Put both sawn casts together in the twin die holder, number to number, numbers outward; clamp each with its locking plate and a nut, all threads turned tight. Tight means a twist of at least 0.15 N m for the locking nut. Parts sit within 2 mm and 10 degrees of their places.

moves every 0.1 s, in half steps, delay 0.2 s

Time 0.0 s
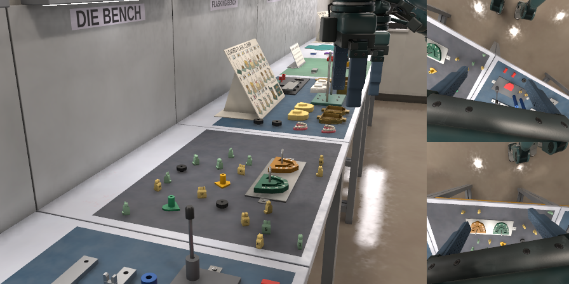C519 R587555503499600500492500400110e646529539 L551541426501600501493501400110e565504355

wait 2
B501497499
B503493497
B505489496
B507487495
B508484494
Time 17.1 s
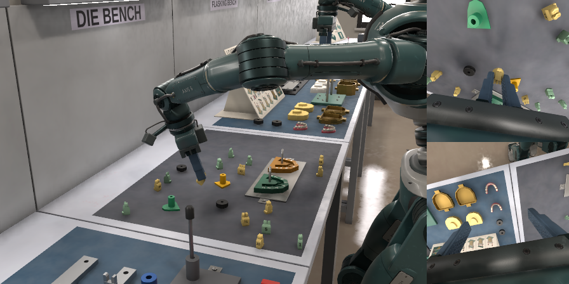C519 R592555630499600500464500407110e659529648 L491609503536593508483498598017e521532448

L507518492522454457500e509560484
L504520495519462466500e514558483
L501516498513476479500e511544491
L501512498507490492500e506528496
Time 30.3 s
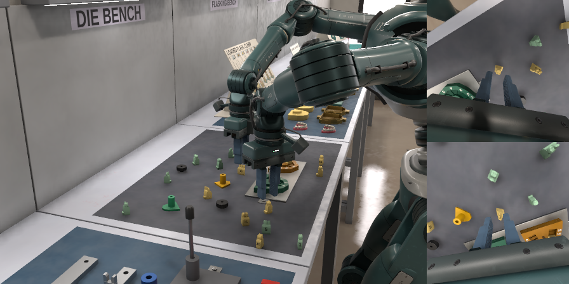C519 R517612538500600500553500585022e561521586 L529612482500600499413500451022e540530414

R499502504 L500508500
R500504506502500501500 L500514500
R500506506 L500516500
R499510502 L500516500
R500514500 L500512500500500500478
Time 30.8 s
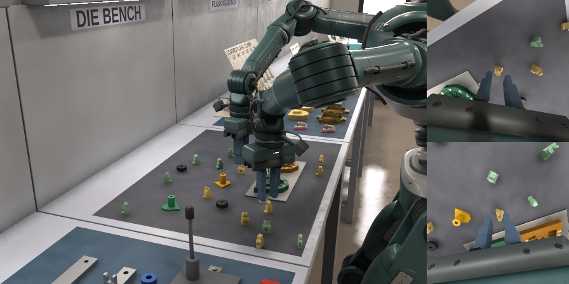C519 R517612539500600500553500585022e561521587 L529614482500600499413499450022e539530414

R500516500 L500508500e501512498
R500512500e499516504 Le501508496
R500508500e499512504
Re499506502
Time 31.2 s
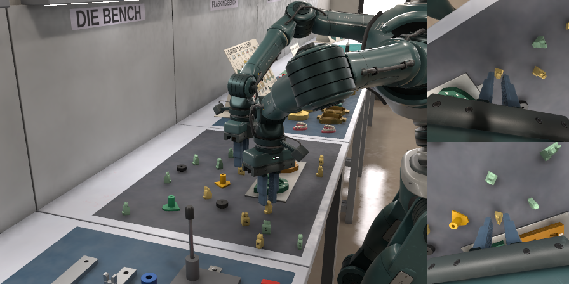C519 R517615539500600500553500585022e561523586 L529617482500600499413499450011e539532415

hold
R500500500500500500478
R500498500
hold
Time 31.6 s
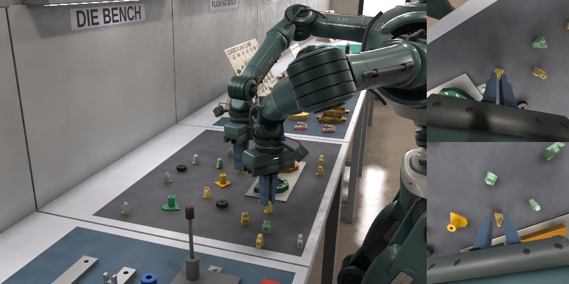C519 R517616539500600501553500585022e561524587 L529617482500600499413499450007e539532414

hold
hold
hold
hold
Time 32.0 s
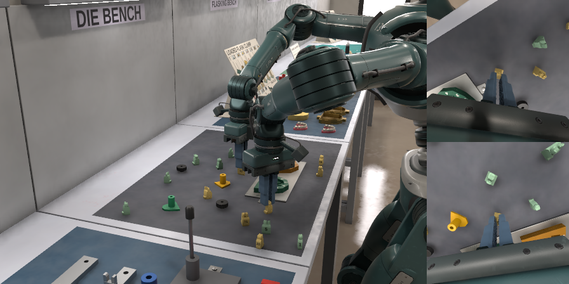C519 R517616539500600501553500585006e561524587 L529617482500600499413499450007e539532414

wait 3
R508486501500486500500
R518466504500468500500
R534438507500442500500
R548420507500418500500
R556424508500402500500
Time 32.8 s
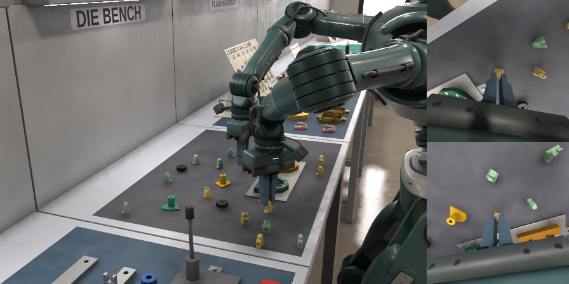C519 R519612539499600501544500590006e561522589 L529617482500600499413499450007e539532414

R560442509501396498500
R562470510501392498500
R562488510501392498500
R562500510500392500500
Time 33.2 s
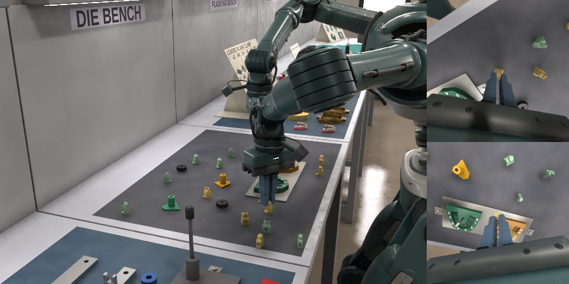C519 R530598541499600500479499598006e566512598 L529617482500600499413499450007e539532414

R560502509500392500500e514498530
R560502509500394500500e513498525
R558504510501398498500e511502525
R548512509501416498500e507510519 L500500500
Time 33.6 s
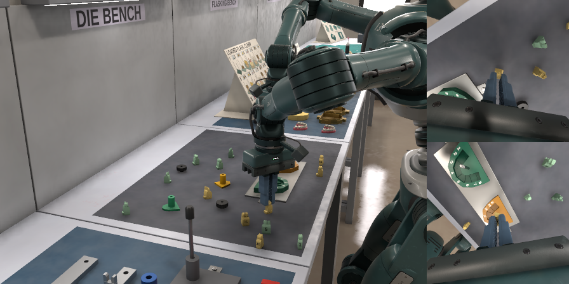C519 R543596543499600500416499554006e569511606 L529617482500600499413499450007e539532414

R534522505501440498500e501512511
R518528502501468498500
R506528500500488500500
R500522500
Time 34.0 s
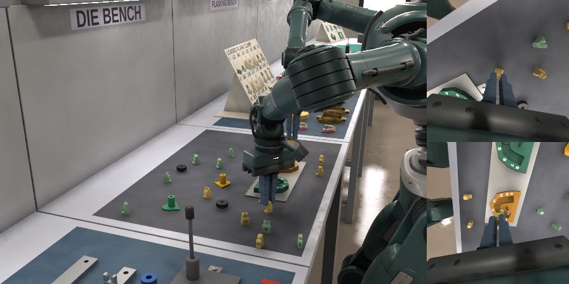C519 R553599545500600501400500496006e571513610 L529617482500600499413499450007e539532415

R500514500
hold
R500502500
hold
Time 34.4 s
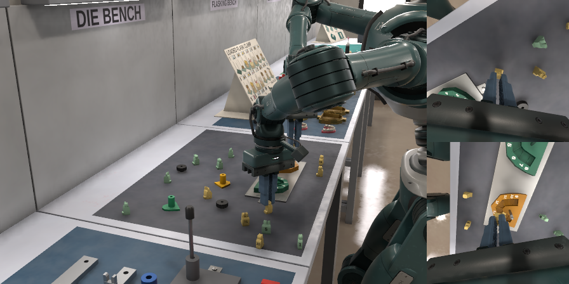C519 R554603545500600501400500491006e570515609 L529617482500600499413499450007e539532415

hold
R499508502498500499500
R499518502
R499524502
R500526500
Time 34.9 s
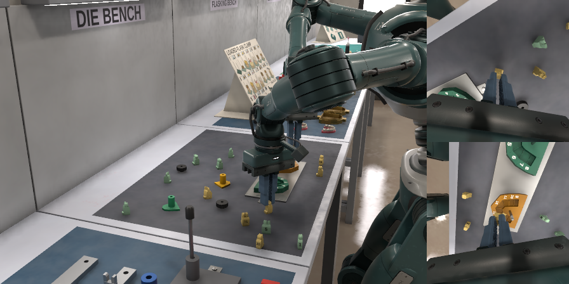C519 R554605545500600500400500491006e570516610 L529617482500600499413499450007e539532415

R499524502
R499518502
R499512502
R499508502
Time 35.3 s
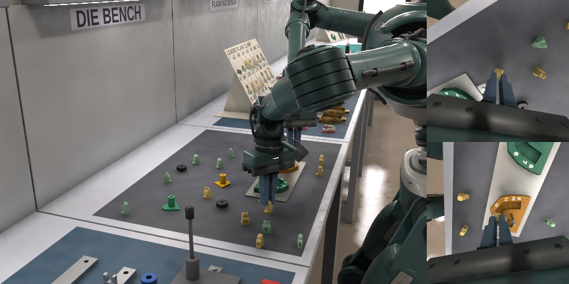C519 R554610546500600500400500491006e569519609 L529617482500600499413499450007e539532415

R500508500
R500506500
R500506500
R500504500
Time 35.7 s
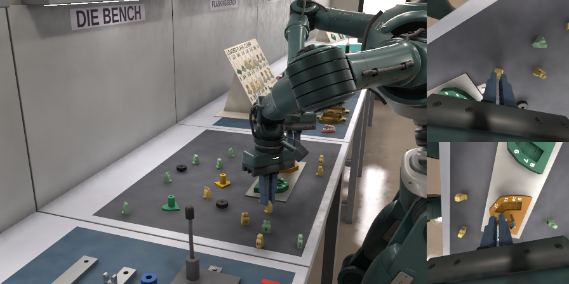C519 R553612546500600500400500491006e568521609 L529617482500600499413499450007e539532415

hold
hold
R500500500500500500510
R500500500500500500507
hold
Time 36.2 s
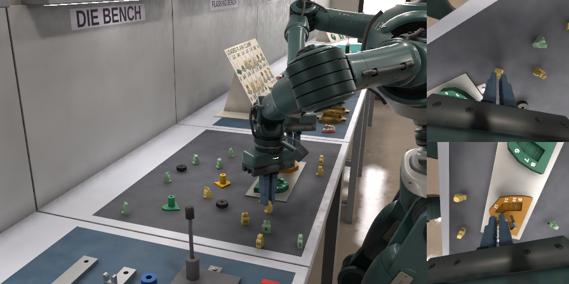C519 R553612546500600500400500491006e568521609 L529617482500600499413499450007e539532415

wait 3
R500498500
R500486500
R500472500
R500456500
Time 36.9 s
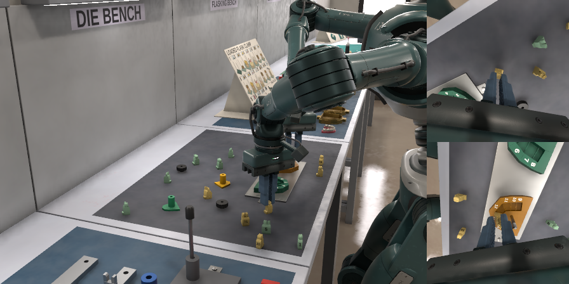C519 R553612546500600500400500491013e568521609 L529617482500600499413499450007e539532415

R497448501500500500509 L501498503
R486460510500502500500 L505486516500496500500
R468480521500506500500 L511466539500492500500
R438496543500514500500e510502516 L518438575500486500500
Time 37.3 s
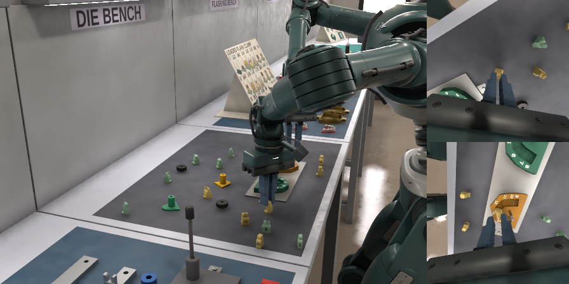C519 R553604546500600500400500491017e570517611 L529617482500600499413499450007e539532415

R410502559500520500500e509508518 L529416606500482500500
R393508573500524500500e504520514 L535418625500478500500
R388514575500526500500e496530505 L537436632501476498500
R390530574502526501500e489536494 L539462634501474498500
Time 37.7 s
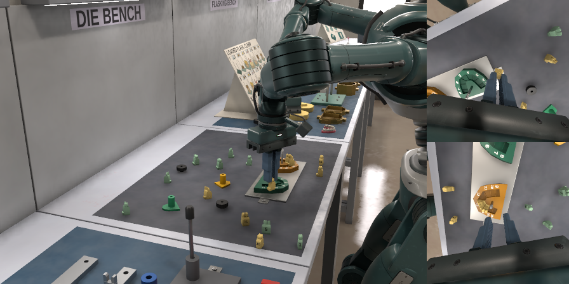C519 R541602554500600500400500500022e572516614 L532605497499600500418499443007e530527426

R398544568502522501500 L538484636503474499500
R425542551501516503500 L538498636502476501500e483498652
R452530533501510503500 L537502632502476501500e498500644
R477516514501504503500 L532502615502478501500e508504620
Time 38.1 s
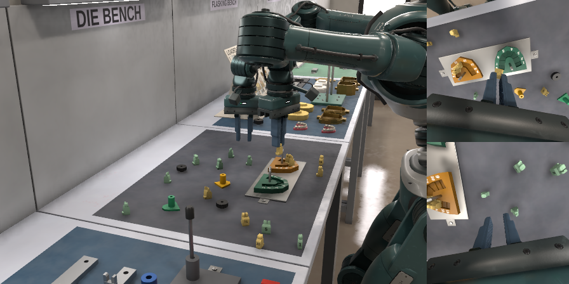C519 R519607568501600500402501518022e570524613 L540595525500600499430500429007e520521456

L526506590503482499500e512510592
L513516557503490499500
L504526527
L500534506500498500500
